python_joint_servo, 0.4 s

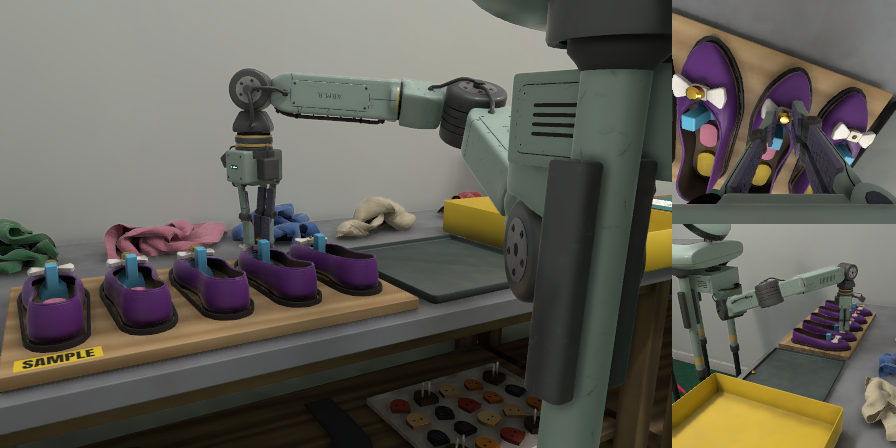R joints 30 112 -87 88 -68 94 42, 742 158 917, 0 -1 -100, 31 -95 1, 19. Torso joints 572. Base. Camera -140 474 1131, 86 -46 -21, -47 -88 1
arm.servo_j([0.516, 1.955, -1.517, 1.537, -1.193, 1.637, 0.728])
arm.gripper.move(0.019)
torso.move(0.572)
base.move(0.000, 0.000, 0.000)

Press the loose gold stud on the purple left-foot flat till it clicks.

arm.servo_j([0.515, 1.962, -1.510, 1.528, -1.185, 1.647, 0.725])
arm.gripper.move(0.030)
